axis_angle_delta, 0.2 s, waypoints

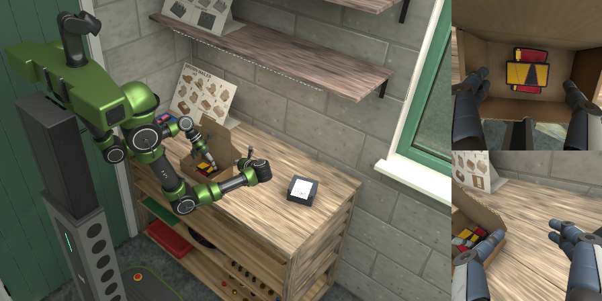R 623 -251 1027, 72 46 -53, 54 -84 0, 72, tips 0 -46 146, 12 44 147, -12 44 147. L 558 -20 940, 23 -1 -97, -3 -100 0, 122, tips 0 70 146, 12 -69 147, -12 -69 147. Camera -544 -1165 2274, 58 53 -62, 67 -74 0

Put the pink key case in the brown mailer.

right position: 0.0 0.0 0.0; thumb: 0.0 0.0 0.0; middle: 0.0 0.0 0.0
left position: -0.4 3.2 3.5; rotation: -0.10 0.17 0.98 2.6; gripper: 12.2; thumb: 0.0 0.0 0.0; index: 0.0 0.0 0.0; middle: 0.0 0.0 0.0
